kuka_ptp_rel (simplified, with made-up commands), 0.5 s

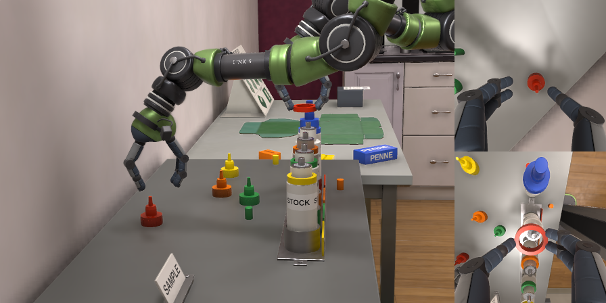R joints -35 -23 133 -18 -76 -154, 329 -83 218, -2 -1 -100, -99 -14 3, 46, tips 0 -31 145, 12 32 147, -12 31 146. L joints -13 18 69 -28 -60 -131, 620 143 97, -3 -1 -100, 88 47 -3, 56, tips 0 37 145, 12 -36 147, -12 -36 147. Torso joints 829. Base. Camera 273 1463 483, 15 -96 -23, -99 -14 -3

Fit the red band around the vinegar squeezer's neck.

R: PTP_REL {A1 -0.45, A2 -0.68, A3 -0.84, A4 0.07, A5 1.75, A6 0.11}
R: GRIP(30.6)
L: PTP_REL {A1 -0.17, A2 2.08, A3 -4.28, A4 -0.87, A5 1.97, A6 1.20}
L: GRIP(56.2)
